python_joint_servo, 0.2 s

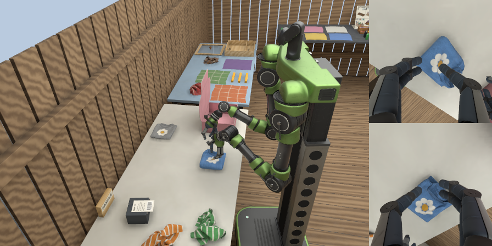R joints 18 -16 132 35 -79 128, 428 -265 127, 21 0 -98, -79 -59 -17, 34, tips 0 -26 146, 12 25 147, -12 25 147. L joints -44 -6 124 5 -69 162, 392 -80 136, 22 -5 -97, 49 -85 16, 34, tips 0 26 146, 12 -25 147, -12 -25 147. Torso joints 646. Base. Camera 416 1274 1299, 9 -82 -56, -100 -6 -7
right.servo_j([0.315, -0.278, 2.306, 0.610, -1.384, 2.239])
right.gripper.move(0.034)
right.move_thumb(0.000, -0.026, 0.146)
right.move_index(0.012, 0.025, 0.147)
right.move_middle(-0.012, 0.025, 0.147)
left.servo_j([-0.773, -0.100, 2.173, 0.091, -1.202, 2.827])
left.gripper.move(0.034)
left.move_thumb(0.000, 0.026, 0.146)
left.move_index(0.012, -0.025, 0.147)
left.move_middle(-0.012, -0.025, 0.147)
torso.move(0.646)
base.move(0.000, 0.000, 0.000)

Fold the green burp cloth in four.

right.servo_j([0.319, -0.276, 2.303, 0.612, -1.385, 2.236])
left.servo_j([-0.774, -0.096, 2.169, 0.090, -1.202, 2.829])
left.move_thumb(0.000, 0.026, 0.145)
base.move(0.012, 0.051, -0.056)
